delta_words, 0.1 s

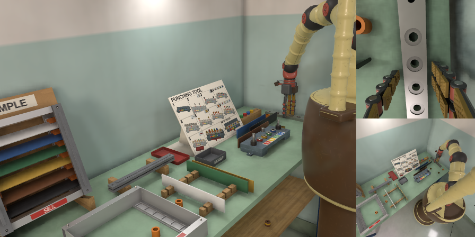R 601 634 1796, -1 100 -1, 73 1 69, 56. Base. Camera 1483, -2 33 94, 100 7 0

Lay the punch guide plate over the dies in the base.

R right 1 down 5 near 1 tipaway 0 B500500500
